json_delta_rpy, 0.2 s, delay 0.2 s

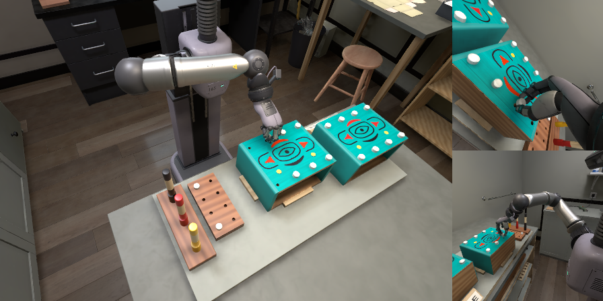R 470 -21 171, -1 0 -100, 100 0 -1, 11, tips 13 28 105, 20 51 106, 5 51 105, -8 36 48. Base. Camera 800 -374 708, -50 33 -80, 49 87 4

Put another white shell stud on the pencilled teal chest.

{"arm": {"position": {"x": 0.3, "y": -1.0, "z": -4.5}, "grip": 0.00}}
